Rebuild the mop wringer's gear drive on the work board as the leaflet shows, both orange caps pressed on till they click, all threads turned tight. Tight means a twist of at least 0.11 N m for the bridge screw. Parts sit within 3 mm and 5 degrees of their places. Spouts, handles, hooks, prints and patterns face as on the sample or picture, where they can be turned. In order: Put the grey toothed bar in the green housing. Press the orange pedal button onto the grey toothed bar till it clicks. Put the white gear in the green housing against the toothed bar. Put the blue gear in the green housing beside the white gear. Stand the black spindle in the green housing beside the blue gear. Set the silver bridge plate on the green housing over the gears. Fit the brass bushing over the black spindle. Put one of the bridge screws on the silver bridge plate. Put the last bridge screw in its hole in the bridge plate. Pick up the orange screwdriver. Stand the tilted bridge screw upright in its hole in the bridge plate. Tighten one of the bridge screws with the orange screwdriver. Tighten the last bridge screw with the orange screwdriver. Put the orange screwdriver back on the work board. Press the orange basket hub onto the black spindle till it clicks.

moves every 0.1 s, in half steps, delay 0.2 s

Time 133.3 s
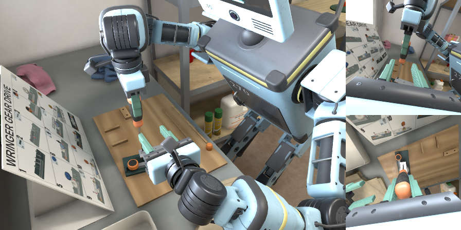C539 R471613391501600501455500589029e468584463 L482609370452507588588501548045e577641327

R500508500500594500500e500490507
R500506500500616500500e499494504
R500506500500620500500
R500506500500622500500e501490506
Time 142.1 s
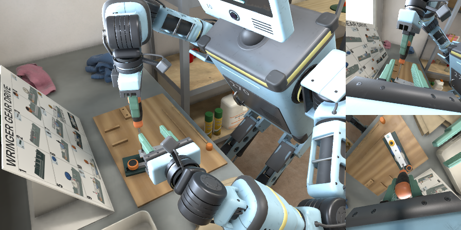C539 R471613391500600499504499400029e472572467 L482609370452507588588501548045e577641327

R499500502501390498500
R499498502500390500500e496508499
R497500501500386500500
R498500499502382501500
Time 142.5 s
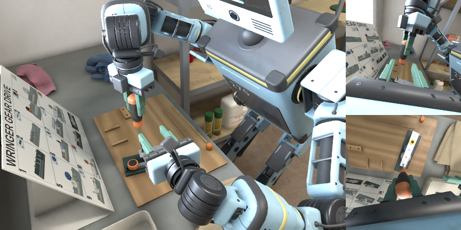C539 R471613391501600499584499445029e470575467 L482609370452507588588501548045e577641327

R500502500502382501500e497512493
R500500500500384500500
R500498500500384500500
R498500499500382500500e498512492
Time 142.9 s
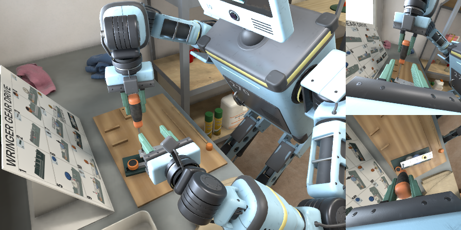C539 R471613391501600500596499528029e469578465 L482609370452507588588501548045e577641327

R499502497500382500500
R501500498500382500500
R500500500500384500500e499508494
R500500500500384500500
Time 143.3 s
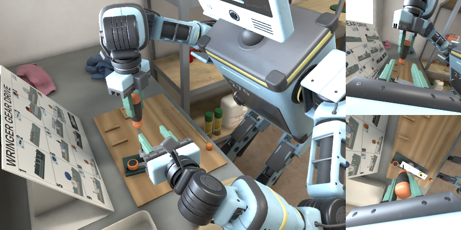C539 R471613391501600500541499591029e468581464 L482609370452507588588501548045e577641327

R501500498500386500500
R501506498500420500500e499504497
R500512500500470500500e498496506
R499510502500532500500e501482513
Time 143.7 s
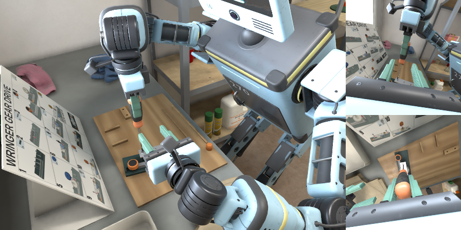C539 R471613391501600501458500591029e468583463 L482609370452507588588501548045e577641327

R499512502500582500500e501484510
R500510500500606500500e500490507
R500512500501612498500e500494507
R498512499501614498500e501494506
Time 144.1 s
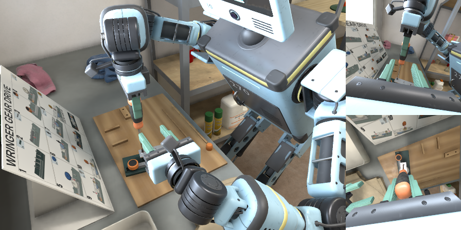C539 R471614391501600500471500596029e468581465 L482609370452507588588501548045e577641327

R500512500501614498500e501492506
R500512500500614500500e500492507
R500512500500612500500e502490508
R498512499501576498500e502494504
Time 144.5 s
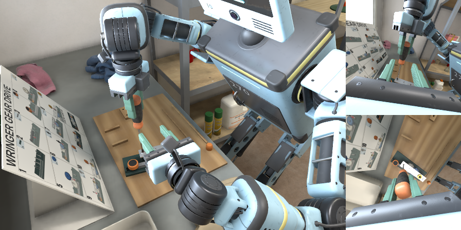C539 R471614391501600500550500587029e469578466 L482609370452507588588501548045e577641327

R498512499501532498500
hold
R500512500
hold
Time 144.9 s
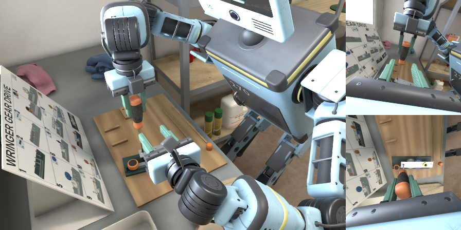C539 R471614391501600500588499548029e470576467 L482609370452507588588501548045e577641327

hold
R500512500501548498500
R500512500501588498500
R500512500501566498500e502492504
